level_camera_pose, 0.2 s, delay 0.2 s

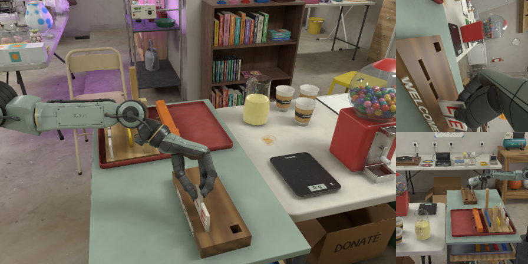R 6 553 608, 25 75 -61, 93 -2 35, 3, tips 20 44 149, 28 66 150, 6 66 150, -16 60 145. Base. Camera 650, 0 52 85, 100 -1 0
R501638402525575439593498535003t500500500i500500500m500500500r500500500 B500500500

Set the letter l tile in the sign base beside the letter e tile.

R501641402525575439593498535000t501514496i499490496m500494498
